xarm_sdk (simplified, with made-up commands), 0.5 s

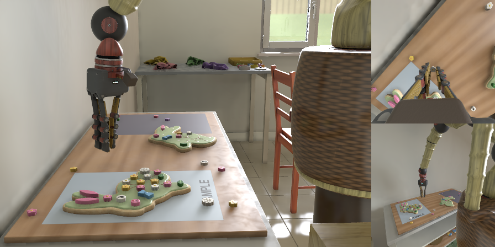R 610 312 74, 8 2 -100, -34 -94 -5, 15. Base. Camera 118 1092 353, 33 -91 -25, -94 -34 -1
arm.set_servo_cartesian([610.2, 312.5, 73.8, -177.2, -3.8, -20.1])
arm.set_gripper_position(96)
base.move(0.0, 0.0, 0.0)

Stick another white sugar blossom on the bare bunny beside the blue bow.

arm.set_servo_cartesian([555.7, 203.3, 74.6, -177.9, -3.5, -21.9])
arm.set_gripper_position(64)
